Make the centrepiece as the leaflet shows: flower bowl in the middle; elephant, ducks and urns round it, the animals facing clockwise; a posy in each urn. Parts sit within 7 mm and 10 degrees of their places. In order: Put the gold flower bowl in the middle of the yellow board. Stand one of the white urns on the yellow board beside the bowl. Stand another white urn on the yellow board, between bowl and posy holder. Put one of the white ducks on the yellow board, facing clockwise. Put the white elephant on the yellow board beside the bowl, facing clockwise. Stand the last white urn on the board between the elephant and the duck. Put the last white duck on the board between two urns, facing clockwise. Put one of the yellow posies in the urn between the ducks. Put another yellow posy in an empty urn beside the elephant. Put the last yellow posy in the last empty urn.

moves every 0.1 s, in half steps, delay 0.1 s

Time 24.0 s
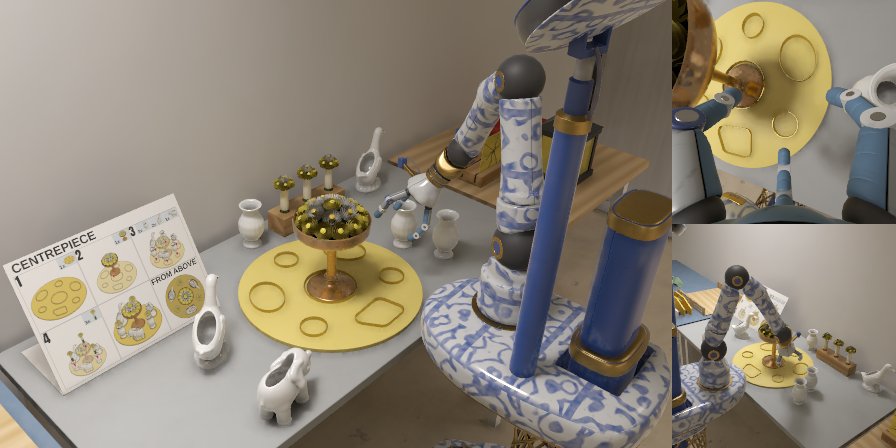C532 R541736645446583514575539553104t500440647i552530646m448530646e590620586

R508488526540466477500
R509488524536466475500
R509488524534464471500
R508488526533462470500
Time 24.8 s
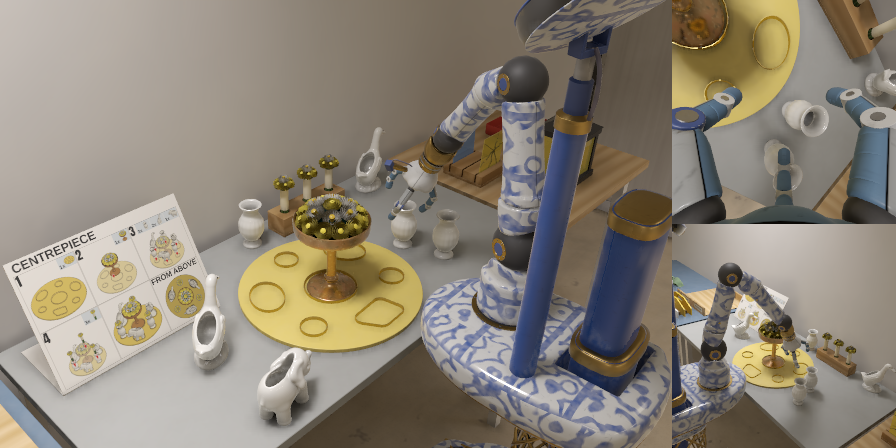C532 R546731656468590530537483591104t500440647i552530646m448530646e588619582

R514500531516458465500
R512510534514458465500
R512520534510458467500
R510528527507460470500
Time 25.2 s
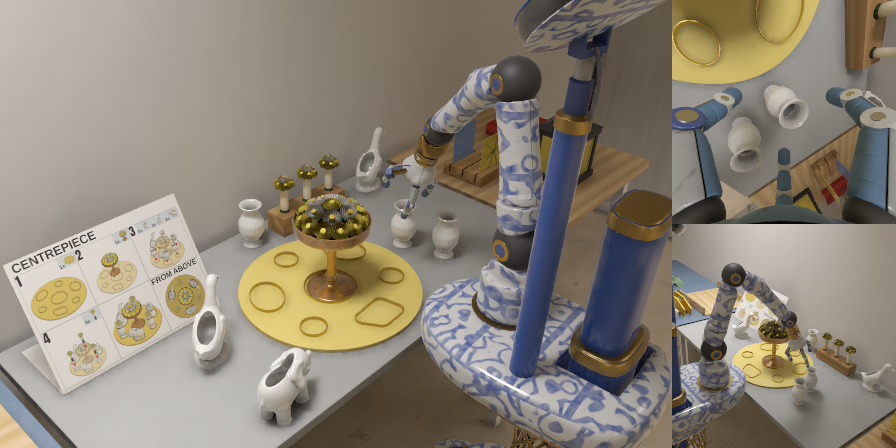C532 R549732663481593532500467594104t500440647i552530646m448530646e584621587

R506532519504466475500
R502528511500476483500
R500522507501484488500
R499512502
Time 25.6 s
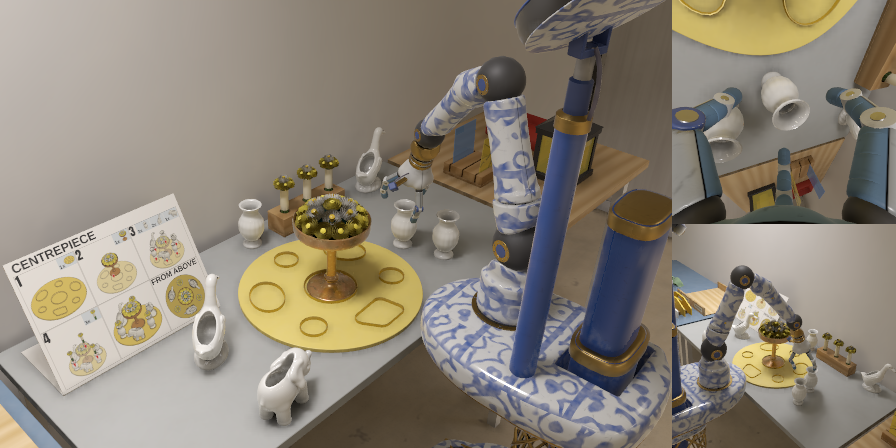C532 R550739667489595530473468591104t500440647i552530646m448530646e580624593

R498504499
hold
hold
hold
R503508502
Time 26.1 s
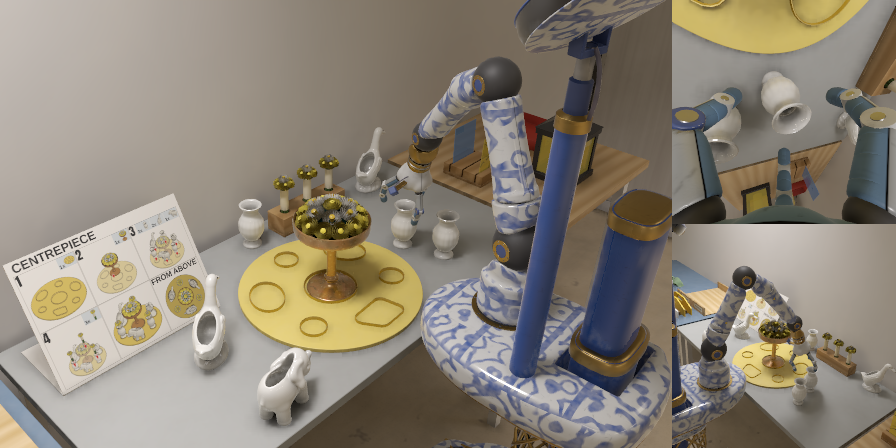C532 R550740667490595531471467590104t500440647i552530646m448530646e580624593

R507518508
R508532513
R508544519t500502500i498499500m502499500
R507554520500502500500t500505500i495497500m505497500
